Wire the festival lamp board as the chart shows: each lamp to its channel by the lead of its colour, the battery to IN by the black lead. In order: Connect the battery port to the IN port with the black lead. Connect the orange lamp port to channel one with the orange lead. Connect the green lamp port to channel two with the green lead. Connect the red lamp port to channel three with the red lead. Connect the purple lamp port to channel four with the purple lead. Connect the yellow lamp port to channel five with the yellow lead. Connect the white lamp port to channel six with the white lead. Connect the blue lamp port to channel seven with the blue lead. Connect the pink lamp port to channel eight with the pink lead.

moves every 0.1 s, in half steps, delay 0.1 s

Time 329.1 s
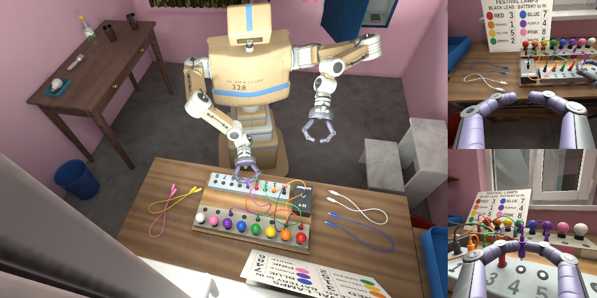C553 R497739381504493400400502496004t500489630i500510630e449697460 L568715409479555419403500525016t500517630i500484630e629668493

R499508504
R499508504
R497508503
R497508503
R498508501
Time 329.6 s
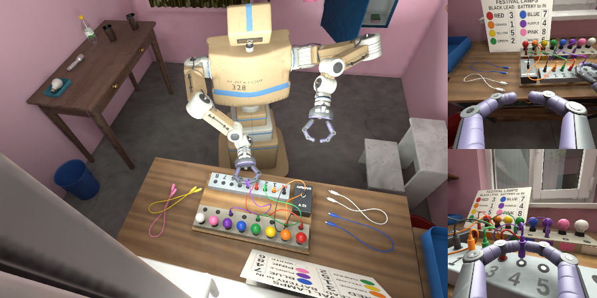C553 R497742382504493400400502496004t500489630i500510630e450698460 L568715409479555419403500525016t500517630i500484630e629668493

R498508501
R499510502
R498512501t500510494i500483488
R498514501t500512493i500480486
R498516501t500514491i500478483
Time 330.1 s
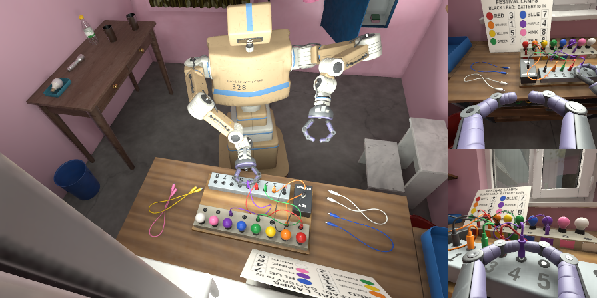C553 R497743381504493400400502496004t500489630i500510630e451700460 L568715410479555419403500525016t500517630i500484630e629668493

R499518504t500515490i500476481
R499520504t500517488i500474478
R498520501t500518488i500473477
R498522501
R498496501500500500500t500518486i500473478
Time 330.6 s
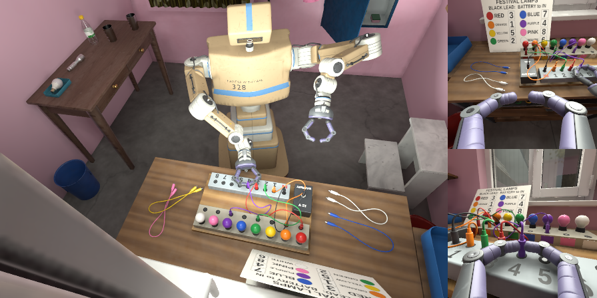C553 R497745381503492400400503496004t500489630i500510630e452701460 L568715410479555419403500525016t500517630i500484630e629668493

R497496503502500501500
hold
hold
hold
hold
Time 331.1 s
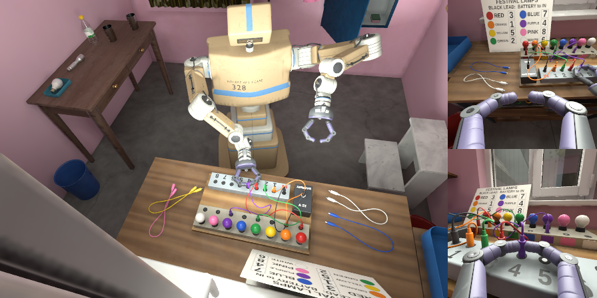C553 R497745381503493400400503496004t500489629i500510630e451701460 L568715409479555419403500525016t500517630i500484630e629668493

R499502504500500500500
R499506504
hold
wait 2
R498498501500500500500
hold
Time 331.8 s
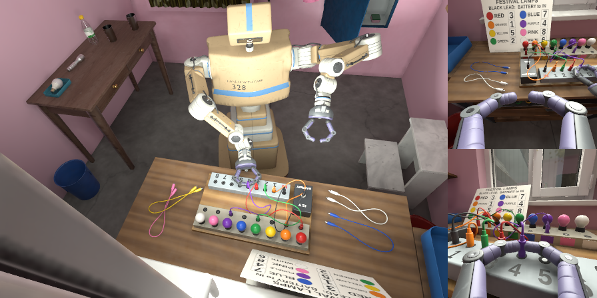C553 R497745381503493400400503497004t500489629i500510630e452701460 L568715410479555419403500525016t500517630i500484630e629668493

hold
hold
R498496501
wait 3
Rt500513492i500479486
Rt500504498i500493497
Rt500499500i500501500
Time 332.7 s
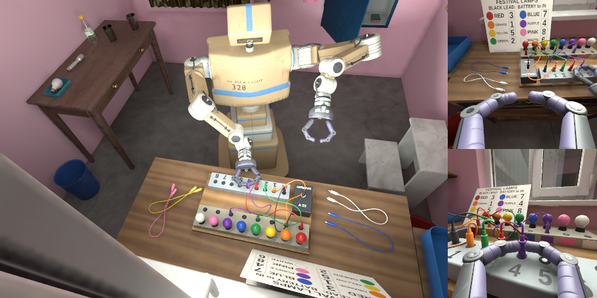C553 R497745381503493400400503497004t500489629i500510630e452701460 L568715409479555419403500525016t500517630i500484630e629668493

Rt500497500i500503500
R499498502t500495500i500506500
Rt500494500i500506500
hold
Rt500499500i500502500
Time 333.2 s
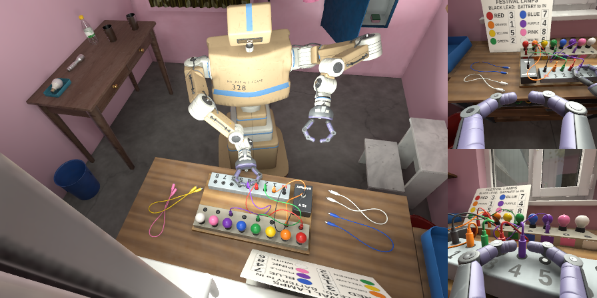C553 R497745381503493400400503497018t500482630i500516631e452701460 L568715409479555419403500525016t500517630i500484630e629668493

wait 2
R497498503
R496500507504500501500
R496504514510498501500
R495498526518494503500
R495490542528488503500
R495478559540480505500
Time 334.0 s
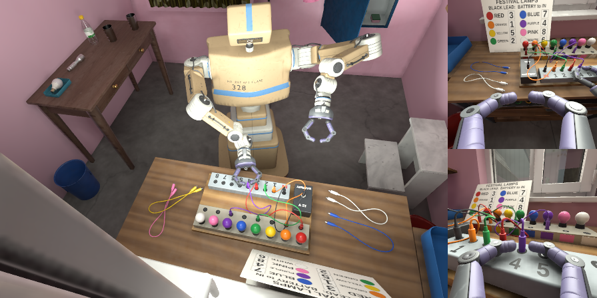C553 R497745385506502400400502494017t500483630i500517631e444698459 L568715409479555419403500525016t500517630i500484630e629668493

R495466567548474507500
R494442561544470508500
R493420550535470507500
R490400539527476507500
R482392535525484507500
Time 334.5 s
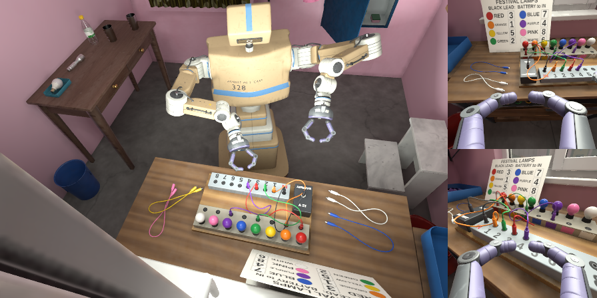C553 R496734399527536411404502472017t500483630i500517631e422687463 L568715409479555419403500525016t500517630i500484630e629668493

R472406536525496509500
R464426540522504510500e498416532
R468454535518508509500e506426531
R477474525512508507500e510442525
R488488513
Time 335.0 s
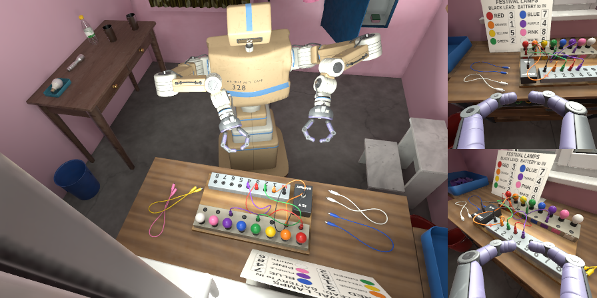C553 R490716407526552418405500470017t500483630i500517631e419671470 L568715409479555419403500525016t500517630i500484630e629668493

R494494507
hold
hold
hold
B504500497
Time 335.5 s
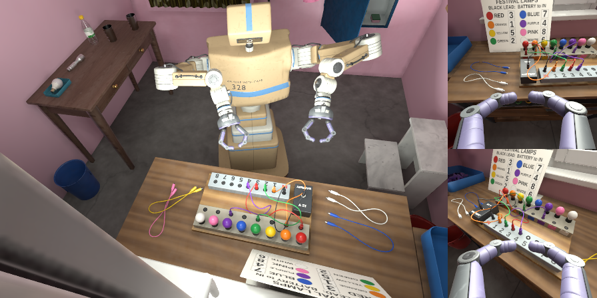C553 R488715408523555420404500472017t500483630i500517631e420667471 L568715409479555419403500525016t500517630i500484630e629668493

B511499492
B519499487
B526498483
B531497479
B537497474
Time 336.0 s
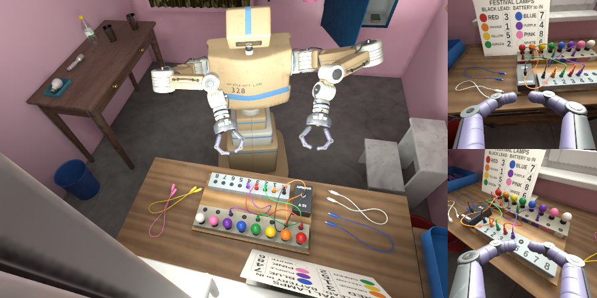C553 R481715399519555418403499477017t500483630i500517631e416667465 L561715396475555420405500530016t500517630i500484630e626668477

B541497471
B544496469
B546496468
B546496469
R498494506500500500500 B546496469
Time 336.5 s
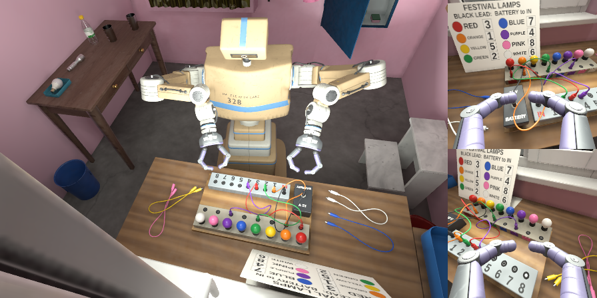C553 R463715381510555417401499487017t500483630i500517631e406667454 L542715370467555423408500540016t500517630i500484630e616668443

B543496471
B540497473
L499496504 B535497475
B529497479
B523498484
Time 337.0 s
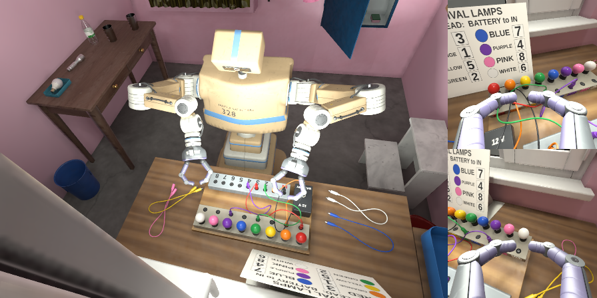C553 R447715367503555416400500497017t500483630i500517631e397667445 L524716348460555427412500548016t500517630i500484630e605668415

B515499490
R501498502 B507500495
hold
hold
hold
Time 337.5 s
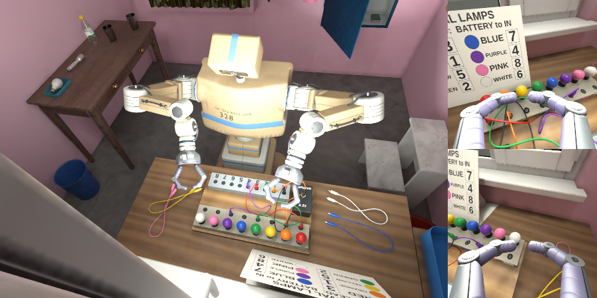C553 R443715364501555416400499498017t500483630i500517631e395667443 L521715344458555428413500550016t500517630i500484630e602668409

hold
R497500510507504498500e507488504
R494504521516510494500e516472510
R488512536532520488500e524456519
R481522549546528481500e527452522
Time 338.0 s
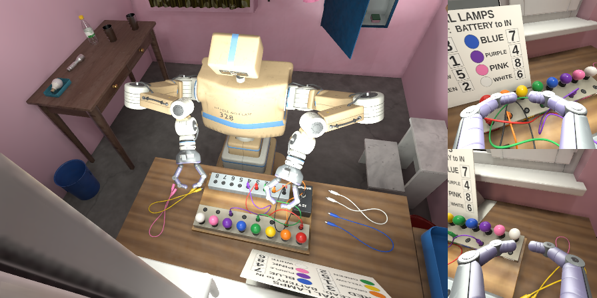C553 R443716367499561421400502503017t500483630i500517631e396664444 L521715344458555428413500550016t500517630i500484630e602668408

R467534560556534478500e520462520
R456546563560538477500e507482512
R448556563565540474500e499500502
R450562557565538474500e499514489
R460566547567538474500e514522473
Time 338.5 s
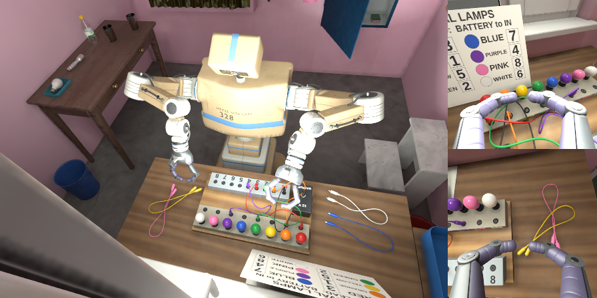C553 R433729382496592461408512538017t500483630i500517631e399656449 L521715344458555428413500550016t500517630i500484630e602668409

R481564534564536476500e535530455
R507558520558534476500e555540440
R527552509549528480500
R530548504535520486500
R522544502520512493500
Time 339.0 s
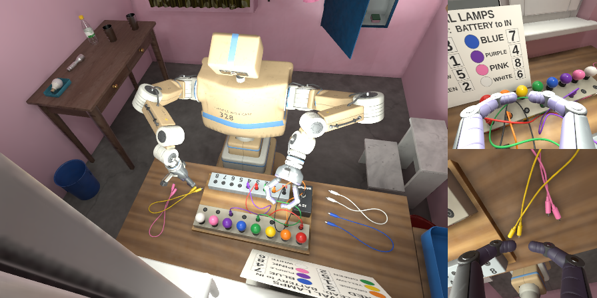C553 R434746389513599511426502568017t500483630i500517631e410667436 L521715344458555428413500550016t500517630i500484630e602668409

R510534503509506496500
R501522504
R499508504
hold
hold
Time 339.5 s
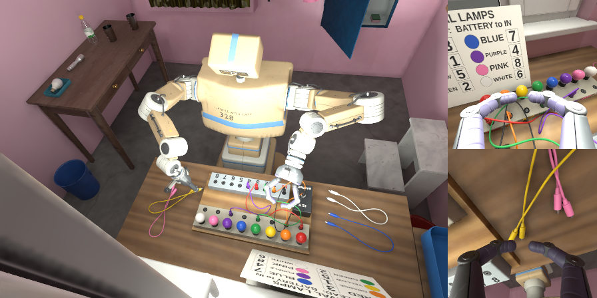C553 R435751389515598515428500570017t500483630i500517631e412671433 L521715344458555428413500550016t500517630i500484630e602668409

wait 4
R497500503
hold
hold
hold
R499514504500502500500
R499530504500504500500
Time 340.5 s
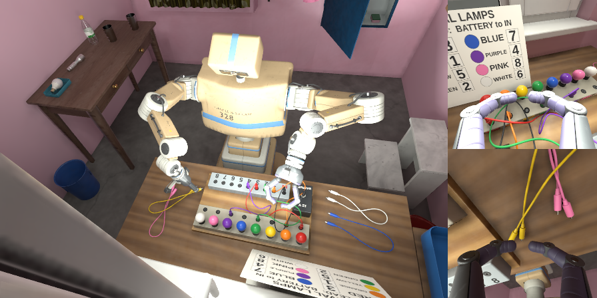C553 R435751389514598515428500570017t500483630i500517631e411671433 L521715344458555428413500550016t500517630i500484630e602668409

R496538507500506500500
R494536509
R493528511498502499500
R493516512
R491508512
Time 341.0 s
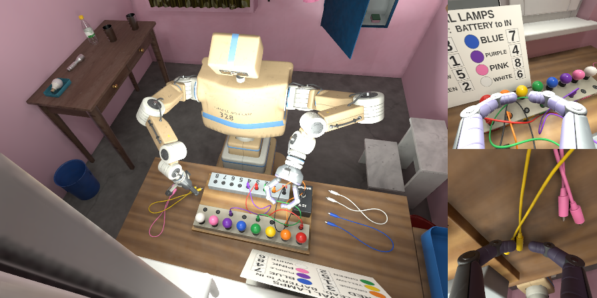C553 R434760390515598514431500572017t500483630i500517631e406676432 L521715344458555428413500550016t500517630i500484630e602668409

R490504514
R488502515
R488500515
R488502515t500499501
R488504515
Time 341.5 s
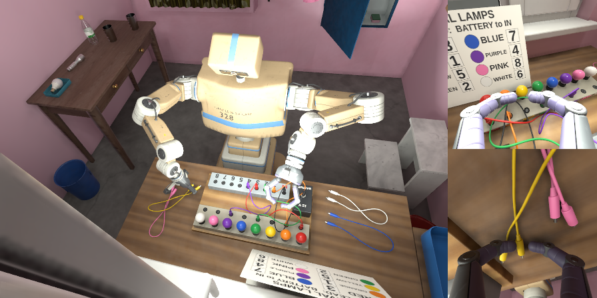C553 R431761393515598514431500572017t500483630i500517631e401676434 L521715344458555428413500550016t500517630i500484630e602668409

R490504514t500500501
R493504511
hold
hold
hold
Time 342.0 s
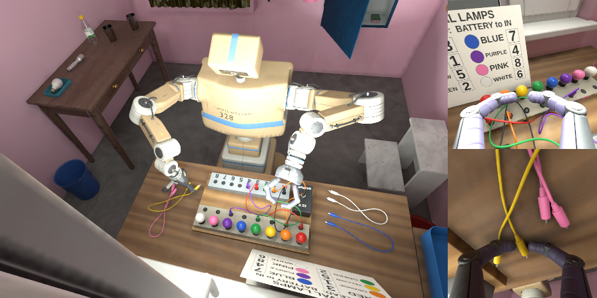C553 R429762395515598514431501572017t500483630i500517631e399676435 L521715344458555428413500550016t500517630i500484630e602668409

hold
R496502507502500501500
R495502511
hold
hold
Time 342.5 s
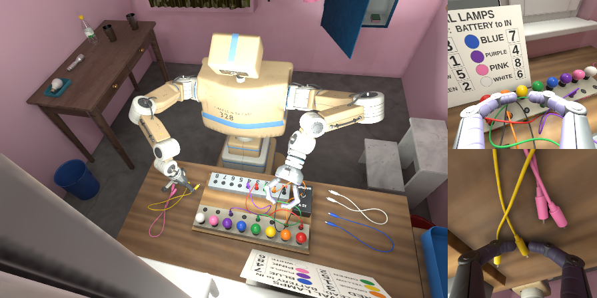C553 R429762396515598514431500572017t500483630i500517631e398676436 L521715344458555428413500550016t500517630i500484630e602668409

R499502504
hold
hold
R496502507501500502500
R493502511
hold
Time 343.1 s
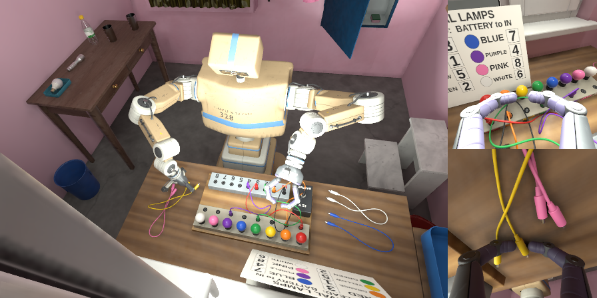C553 R429762396515598514431500572017t500483630i500517631e398676436 L521715344458555428413500550016t500517630i500484630e602668409

R496502507
hold
hold
hold
hold
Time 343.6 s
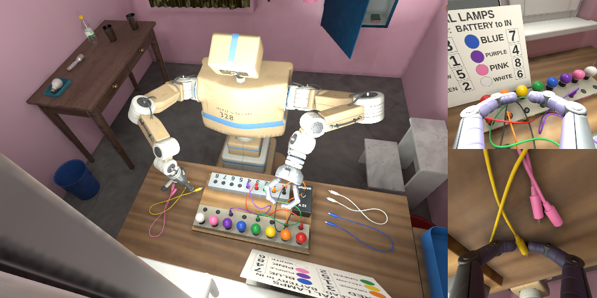C553 R428762397514598515431500572017t500483630i500516630e398676436 L521715344458555428413500550016t500517630i500484630e602668409

hold
Rt500504500i500496500
Ri500495500
Rt500504500
Rt500498500i500500501
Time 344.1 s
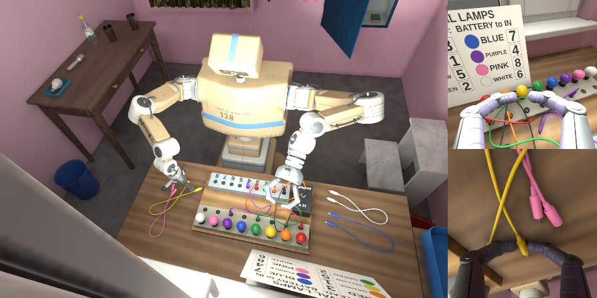C553 R428762397514598515431499572011t500486630i500514630e398676436 L521715344458555428413500550016t500517630i500484630e602668409

Rt500504497i500491495
Rt500511493i500481488
Rt500517488i500474480
Rt500515491i500479485
Rt500512495i500481489
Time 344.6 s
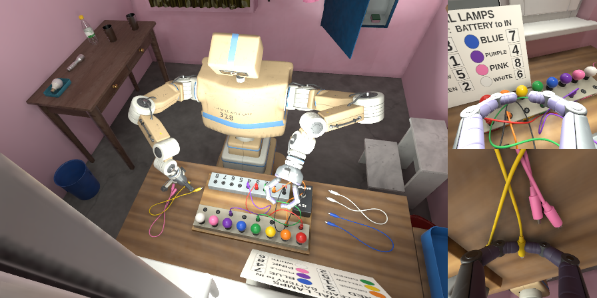C553 R428763397514598515431499572005t500488627i500510628e398676436 L521715344458555428413500550016t500517630i500484630e602668409

Rt500508497i500486493
Rt500506498i500489494
Rt500508496i500485491 Lt500495500i500504500
R499494502t500511494i500482488
R499484502t500513492i500479485 Lt500495500i500504500
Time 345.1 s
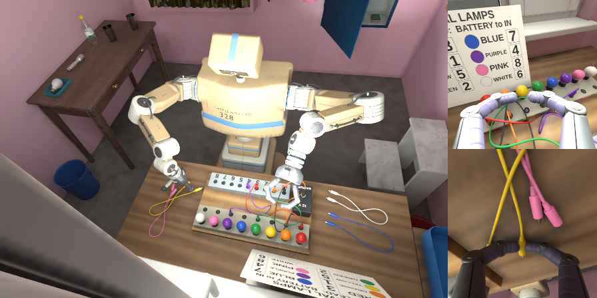C553 R428762397514598515431499572005t500489628i500510630e398676436 L521715344458555428413500550015t500516630i500485630e602668409

R499458502 Lt500497500i500505500
R499430502t500508495i500484490 Lt500497500
R499398498496496501500t500506497i500488493e529434522 Lt500497500i500505500
R498380491489490501500t500508496i500485491e537422531 Lt500496500i500505500
R493366480476480504500 Lt500496500i500505500
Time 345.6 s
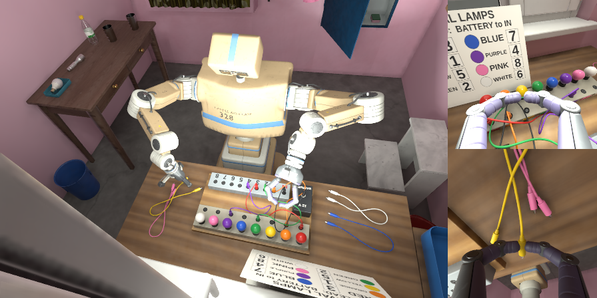C553 R427746396514598513429501571005t500489628i500511630e402663441 L521715344458555428413500550001t500509630i500492630e602668409

R489370470465472505500 L499496504t500496500
R486368461454466508500t500508496 L485492508500498500500t500497498i500506497
R484366459445462510500t500506497i500488493 L467488516500494500500t500498498i500504497
R481370462439462513500t500507496i500487491 L435478528500488500500
R480366466434462513500t500506497i500488493 L406470541498484499500i500504498
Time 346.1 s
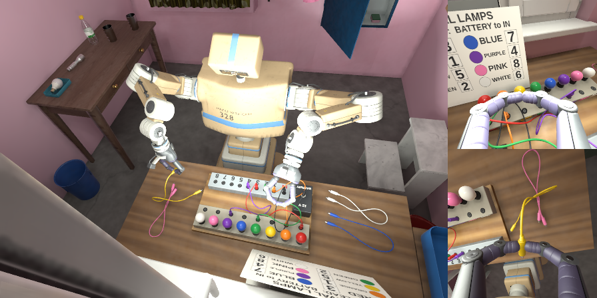C553 R424713386508598479413517546005t500489629i500510630e402647457 L517714346460555427412499548000t500507630i500494630e594663407

R480366476430464512500e440484577 L383462550498480499500t500498499
R481368485430468512500t500508495i500485490e426508567 L376462554498476499500e317430528
R483368495428470512500t500510494i500483488e420526559 L379462550500476500500t500499499i500503498e322440556
R484364504428472512500t500512493i500480486e420538551 L390466547500480500500e342460565
R487366517433476511500t500513491i500478483e428544543 L422474535498486499500
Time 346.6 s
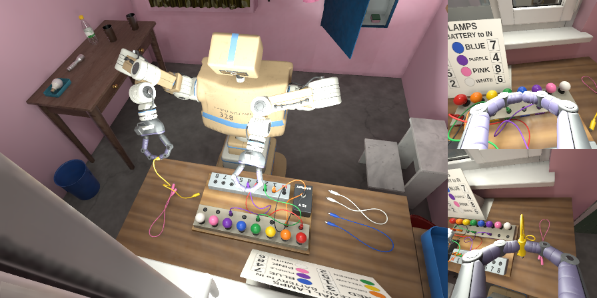C553 R420679379512569429402521504005t500489629i500510630e384649475 L488705357474555420405500531000t500507630i500494630e551646416

R492366523437480510500t500515490i500476481e440542538 L455484523498492499500
R500364529439482511500i500475480e454538531 L480492511499496502500
R506366533445484510500t500517489i500473479e468528520 L497494505
R512370532452486508500e481520509 L501498502500500500500
R523380523457488505500e493506502 Li500502499
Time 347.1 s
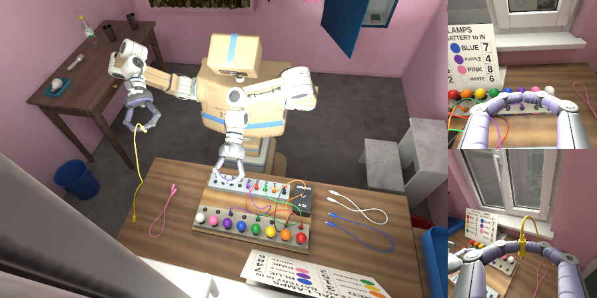C553 R418643385521527406402507480004t500489629i500510630e374656483 L479703361479554419403500525000t500508630i500495630e543646420

R545406493468492502500 Lt500499499
R568434464479494501500
R588460433487496501500
R599478415
R606488404498500499500
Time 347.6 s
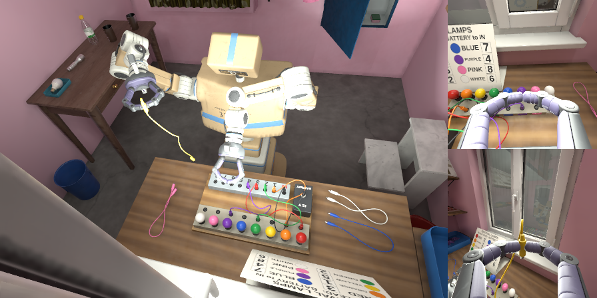C553 R430625380526508404404500474004t500490629i500510630e381652476 L479703361479555419403500525000t500508630i500494630e543646420

R606490404
R606490406
R606490404
R601492407
R590492420
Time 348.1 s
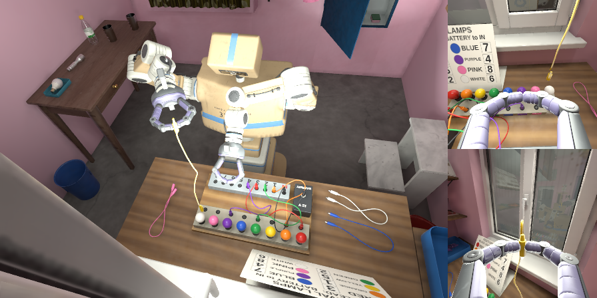C553 R459622353527508404404500473004t500490629i500510630e414645454 L479703361479555419403500525000t500508630i500494630e542646421

R567494443
R543496464
R518496486
Rt500515490i500474479
Rt500512493i500478484
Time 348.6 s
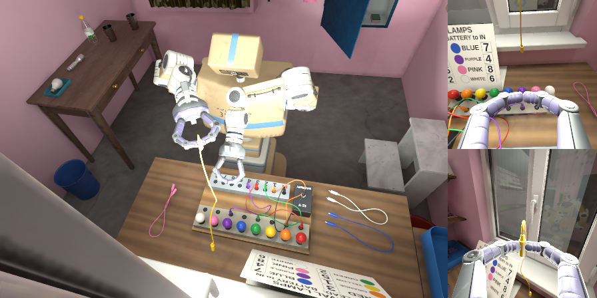C553 R471621341526508404404500474004t500490629i500510630e431647449 L479703361479554419403500525000t500508630i500494630e543646421

Rt500508496i500483489
Rt500506497i500486491
Rt500507497
R501500502 Lt500496498i500506497
R502500501 L502496501t500489493i500516489
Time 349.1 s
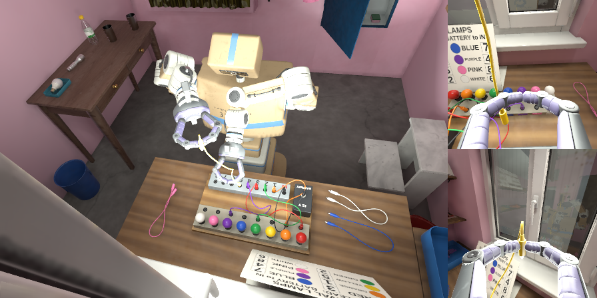C553 R471621341526507404404500474005t500489630i500510630e431647449 L479703361479554419403500525000t500508630i500494630e543646421

Lt500483487i500524479
L502498501t500483486i500525477
Lt500485488i500523480
L501498502t500489492i500518486
Lt500493494i500513490
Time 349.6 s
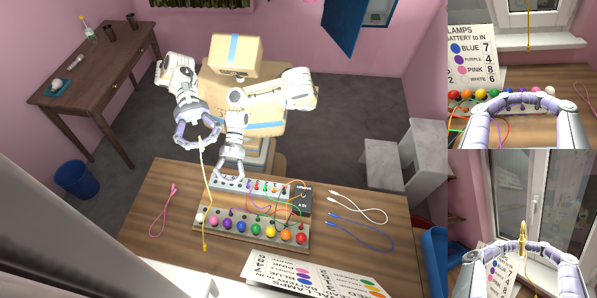C553 R471621341526507404404500474005t500489630i500510630e431647449 L479703361479555419403500525000t500506628i500496629e543646420

Lt500498497i500507495
Lt500502500i500500499
Lt500503500i500498500
Li500498500
Lt500501500
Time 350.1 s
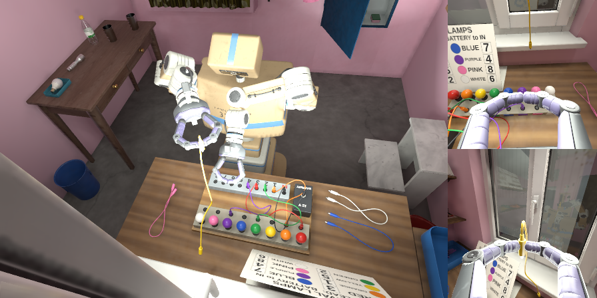C553 R471621341526507404404500474005t500489630i500510630e431647449 L479703361479555419403500525000t500509629i500495629e543646420

Lt500493496i500510494
Lt500486491i500520485
Lt500500502i500498503
Li500497503
Li500496503
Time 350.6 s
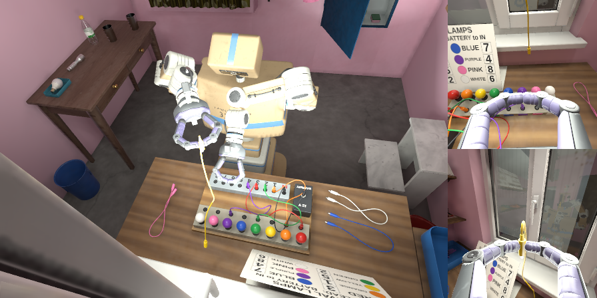C553 R471621341526507404404500474005t500489630i500510630e431647449 L479703361479554419403500525000t500507628i500496628e543646420

Lt500503499i500499499
Lt500495495i500510492
Lt500487490i500521483
Lt500484488i500524480
Lt500489493i500517487
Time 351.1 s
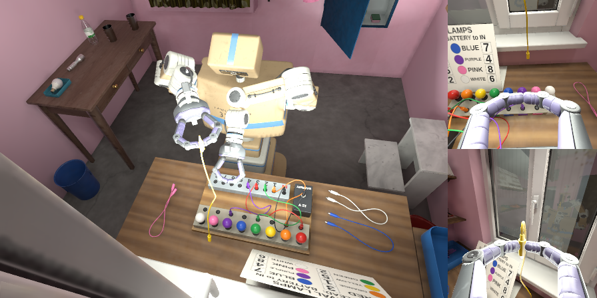C553 R471621341526507404404500474005t500488630i500510630e431647449 L479703361479555419403500525000t500507627i500496627e543646420

Lt500494495i500512491
Lt500498498i500507496
Lt500502500i500501499
Lt500505502i500496502
Li500495502
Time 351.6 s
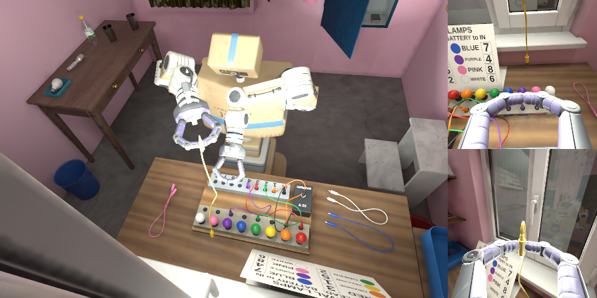C553 R471621341526507404404500474005t500488630i500510630e431647449 L479703361479555419403500525000t500509627i500496627e543646420

Lt500502501
Lt500493496i500509494
Lt500485491i500520485
Lt500483488i500524480 B497501500
Lt500488492i500519486 B485504501
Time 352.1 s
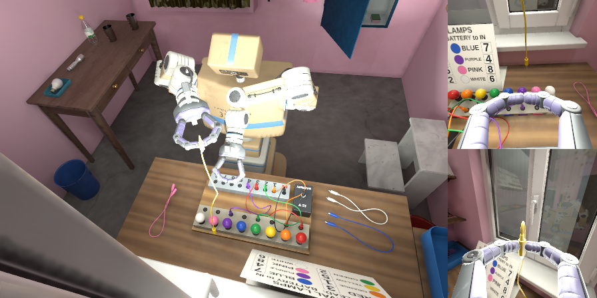C553 R471621341526507404404500474005t500488630i500510630e431647449 L479703361479555419403500525000t500507626i500496627e543646421

Lt500492495i500514490 B469508502
Lt500496497i500509494 B456511503
Lt500500499i500503498 B449513504
Lt500504502i500497502 B449513504
Lt500504502i500495502 B456511503
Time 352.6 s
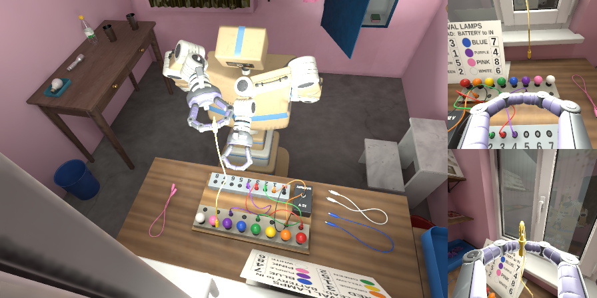C553 R481620356527507404404500473005t500488630i500510630e439646464 L488702376480554418403500525000t500508627i500496627e552646436

Lt500503502 B469508502
Lt500498499i500503498
Lt500489494i500515490
Lt500483488i500524481
hold
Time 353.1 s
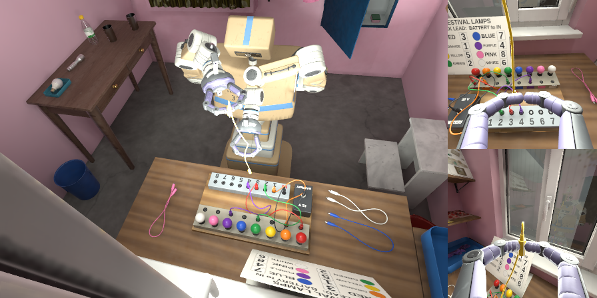C553 R487622366527508404404500472005t500488630i500510630e447647474 L495703387480555419403500524000t500508627i500496627e558646447

Lt500490494i500516488
Lt500494496i500511492
Rt500508495i500487492 Lt500498498i500506496
Lt500502501i500500499
Lt500505502i500495502
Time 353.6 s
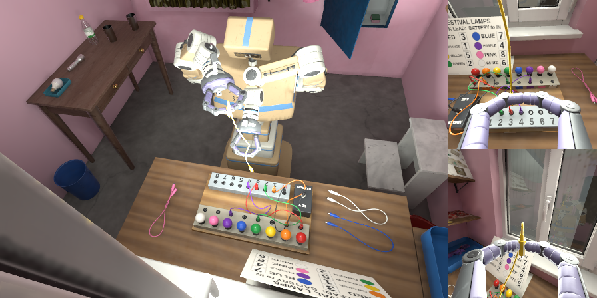C553 R488621367528507404404500472005t500488630i500510630e446647475 L495703387480554419403500524000t500508626i500496627e558646448

Li500495503
hold
Lt500496499i500505498
Lt500488494i500517489
Lt500482488i500525479
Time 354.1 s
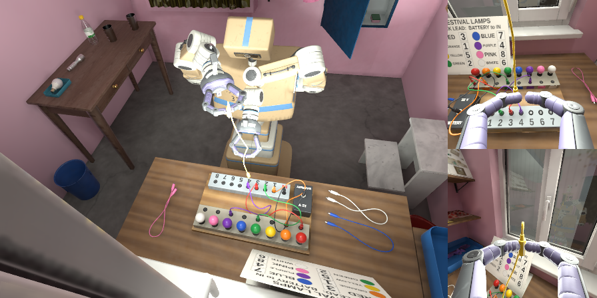C553 R488621367528507404404500472005t500489630i500510630e446647474 L495703387480554419403500524000t500510628i500494628e558646447

Lt500486490i500520483
Lt500491494i500515489
Lt500495497i500510493
Lt500499499i500505497
Lt500503501i500499500
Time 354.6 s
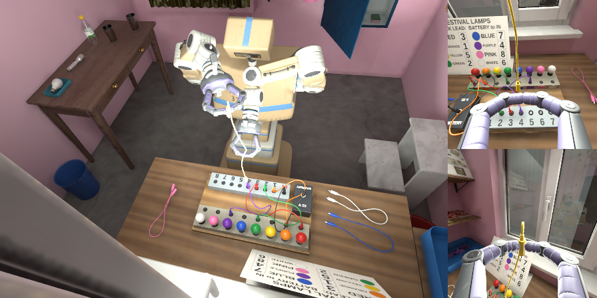C553 R488621367528507404404500472005t500489630i500510630e446647474 L495703387480555419403500524000t500507627i500496627e558646447

Lt500505502i500495502
hold
Lt500499499i500502498
Lt500490494i500514490
Lt500483488i500524481
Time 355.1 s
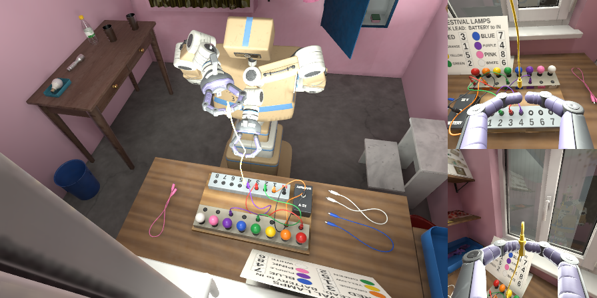C553 R488621367528507404404500472005t500489630i500510630e446647474 L495703387480555419403500524003t500512628i500493628e558646447

Lt500486491i500519485
Lt500491495i500515490
Lt500495497i500510494
Lt500499499i500504497
Lt500503502i500498501
